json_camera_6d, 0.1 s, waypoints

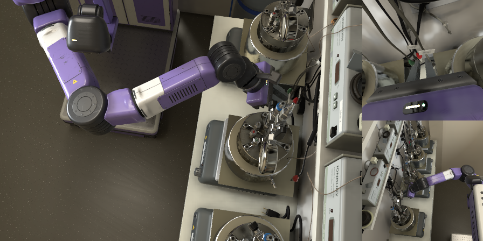R 288 -51 1054, 70 33 63, -16 94 -31, 17. Camera 1145, -1 -32 -95
{"arm": {"position": [0.288, -0.051, 1.054], "rotation": [0.696, -0.112, -0.710, -0.162, 0.938, -0.306], "gripper": 0.017}}

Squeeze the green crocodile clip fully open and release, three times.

{"arm": {"position": [0.278, -0.055, 1.060], "rotation": [0.703, -0.110, -0.703, -0.163, 0.937, -0.309], "gripper": 0.017}}
